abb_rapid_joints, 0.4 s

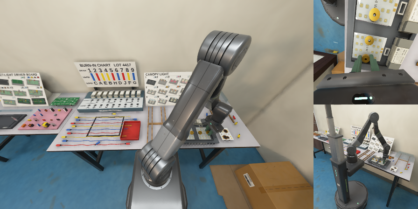R joints 48 41 102 0 37 26, 291 -360 61, 0 0 -100, 97 26 0, 23. Torso joints 465. Base. Head 0 45. Camera -88 -2 709, 71 0 -71, 0 -100 0
MoveAbsJ [48.5,41.1,101.8,0.1,37.3,26.4], vmax, fine, tool0;
g_MoveTo 23.2;
Set_torso [465.0];
Set_base [0.0,0.0,0.0];
Set_head [-0.1,44.9];

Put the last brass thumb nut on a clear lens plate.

MoveAbsJ [48.6,41.2,101.8,0.0,37.2,77.2], vmax, fine, tool0;
g_MoveTo 14.7;
Set_base [0.0,0.1,0.0];
